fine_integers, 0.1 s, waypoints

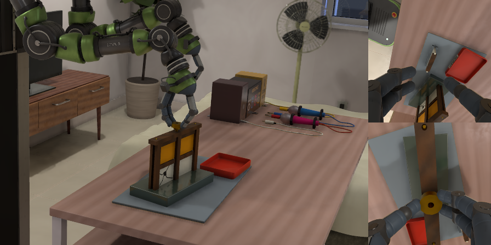R 642 -40 211, -3 -1 -100, -100 5 3, 21, tips 0 -19 145, 12 18 146, -12 20 146. L 502 243 263, 8 -19 -98, 92 39 0, 39, tips 0 29 146, 12 -27 147, -12 -27 147. Base. Camera 1440 -1504 700, -45 85 -28, 87 48 6
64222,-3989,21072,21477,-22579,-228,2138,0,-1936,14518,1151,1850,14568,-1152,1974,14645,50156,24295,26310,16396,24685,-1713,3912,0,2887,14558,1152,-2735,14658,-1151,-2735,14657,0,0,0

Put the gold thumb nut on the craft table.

64209,-3925,21138,22607,-21592,-226,715,0,-298,13914,1151,1013,14312,-1151,820,14258,50165,24336,26296,16371,24676,-1791,4006,0,2957,14562,1152,-2771,14665,-1151,-2771,14665,8,-63,-8
